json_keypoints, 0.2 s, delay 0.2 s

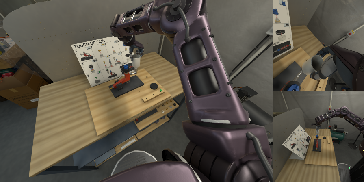R 615 -182 1083, -1 0 -100, 36 -93 0, 52, tips 9 7 104, 22 71 105, 6 73 106, -8 33 51, -18 33 46. Base. Camera 125 -25 1380, 61 -20 -77, -31 -95 0
{"arm": {"points": [615.4, -181.9, 1202.6, 601.6, -148.1, 1082.7, 627.8, -215.4, 1082.5], "thumb": [9.3, 6.9, 104.4], "index": [21.8, 70.9, 105.4], "middle": [6.3, 72.6, 105.7], "ring": [-7.7, 33.3, 51.0], "little": [-17.6, 32.7, 46.2]}, "base": [0.0, 0.0, 0.000]}

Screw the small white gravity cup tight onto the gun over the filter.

{"arm": {"points": [616.4, -182.6, 1202.5, 595.0, -150.9, 1082.7, 636.1, -214.2, 1082.3], "thumb": [11.8, 5.4, 104.4], "index": [20.4, 72.9, 105.5], "middle": [5.4, 73.7, 105.7], "ring": [-8.3, 33.7, 54.8], "little": [-17.7, 32.7, 48.8]}, "base": [0.2, -0.1, 0.000]}
